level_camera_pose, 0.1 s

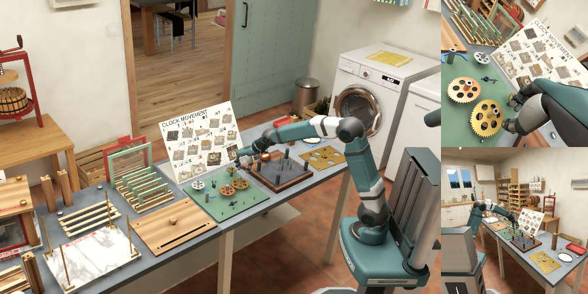R 141 1089 1564, 0 100 1, -79 0 61, 27, tips 15 26 125, 21 68 126, 4 68 125. Base. Camera 1186, 2 53 85, 100 -3 0
R535772641500600501421500561027t500500500i500500500m500500500 B500500500

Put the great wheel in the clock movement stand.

R532774636501600500419500558027i500499500
